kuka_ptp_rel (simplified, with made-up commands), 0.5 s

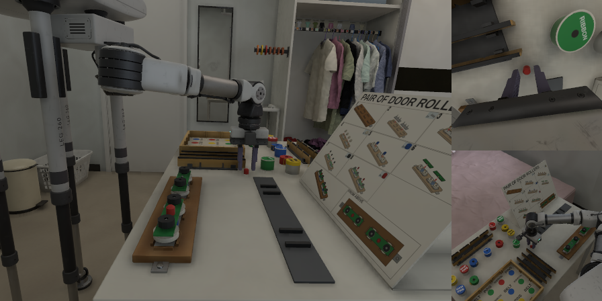R joints 59 93 -95 116 -89 83 -50, 681 -13 25, 0 0 -100, 96 27 0, 30. Torso joints 550. Base. Camera 792 -794 274, -22 94 -25, 97 23 4

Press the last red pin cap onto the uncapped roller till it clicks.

PTP_REL {A1 -0.10, A2 -0.41, A3 -0.74, A4 -0.11, A5 -0.67, A6 -0.46, A7 0.04}
GRIP(0.0)
